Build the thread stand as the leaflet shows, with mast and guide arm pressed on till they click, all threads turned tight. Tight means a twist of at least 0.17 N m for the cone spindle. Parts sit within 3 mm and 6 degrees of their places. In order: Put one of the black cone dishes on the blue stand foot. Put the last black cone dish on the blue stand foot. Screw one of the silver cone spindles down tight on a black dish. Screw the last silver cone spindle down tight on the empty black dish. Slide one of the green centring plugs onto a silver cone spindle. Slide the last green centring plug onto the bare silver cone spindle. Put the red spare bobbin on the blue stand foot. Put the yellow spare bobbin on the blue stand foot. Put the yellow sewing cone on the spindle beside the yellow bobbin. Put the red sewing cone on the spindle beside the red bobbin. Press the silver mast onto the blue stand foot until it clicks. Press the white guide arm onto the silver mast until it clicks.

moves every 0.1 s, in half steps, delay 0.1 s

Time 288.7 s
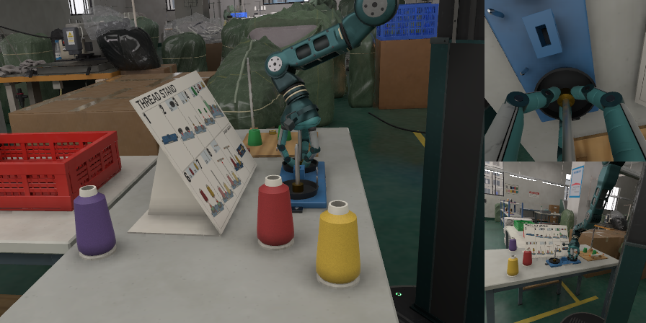C517 R531592536499600504448496585018t500484652i516509652m485509652e575500528

R499500502499608506500
R499500502499608506500
R501500503499608506500
R501500503499608506500
R501500503500608504500
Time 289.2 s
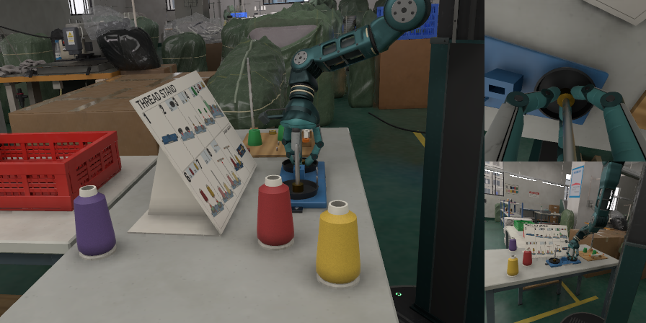C517 R531592536499600503545498589018t500483652i516509652m485509652e591503524

R501500503500598504500
R499500502502558505500
R501500503503520504500
hold
hold
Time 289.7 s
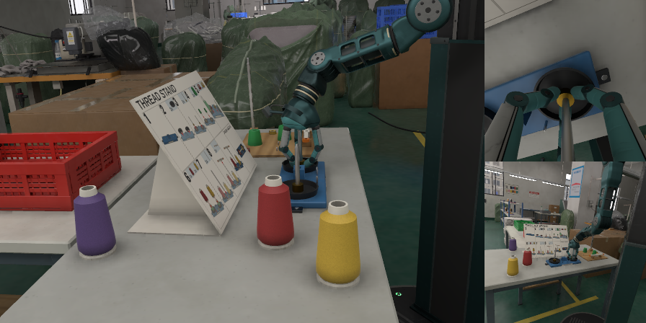C517 R531592536498600503586500551018t500483652i516509652m485509652e601504519

R499500502502502501500t500520490i476485484m524487485
R501500503502504501500t500531480i463478468m537480469
R501500503500512500500t500537473i458475457m543476458
R500500500500520500500i458475456m543476457
R502498501502528501500i458475457
